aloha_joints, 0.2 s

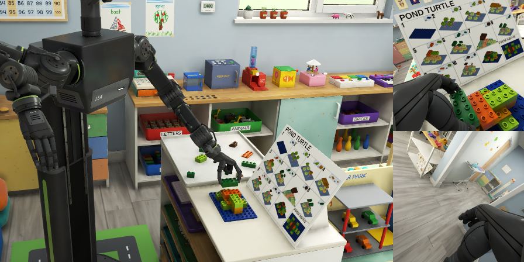R joints 56 139 -60 144 83 -44 46, 278 -442 421, -1 0 -100, 92 -39 -1, 81, tips 13 -10 103, 18 89 104, 3 90 105, -11 90 102, -24 88 86. L joints 5 44 -39 104 -3 -57 105, 477 257 80, 28 -30 -91, -73 -69 0, 58, tips 13 -4 105, 20 -75 105, 5 -75 105, -8 -36 47, -18 -35 43. Torso joints 837. Base. Camera 1013 -1094 910, -42 82 -40, 88 47 5
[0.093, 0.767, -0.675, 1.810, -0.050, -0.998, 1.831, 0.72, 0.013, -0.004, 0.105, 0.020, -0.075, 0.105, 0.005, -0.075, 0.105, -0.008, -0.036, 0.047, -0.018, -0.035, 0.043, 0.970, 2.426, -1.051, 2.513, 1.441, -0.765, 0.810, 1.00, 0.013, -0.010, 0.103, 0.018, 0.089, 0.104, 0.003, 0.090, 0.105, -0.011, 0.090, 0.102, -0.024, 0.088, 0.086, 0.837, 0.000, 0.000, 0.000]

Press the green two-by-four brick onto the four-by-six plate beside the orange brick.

[0.097, 0.758, -0.677, 1.797, -0.057, -0.992, 1.832, 0.54, 0.015, -0.032, 0.101, 0.019, -0.062, 0.105, 0.004, -0.060, 0.103, -0.008, -0.035, 0.047, -0.018, -0.035, 0.043, 0.970, 2.426, -1.051, 2.512, 1.442, -0.765, 0.810, 1.00, 0.013, -0.010, 0.103, 0.018, 0.089, 0.104, 0.003, 0.090, 0.105, -0.011, 0.090, 0.102, -0.024, 0.088, 0.086, 0.837, 0.000, 0.000, 0.000]
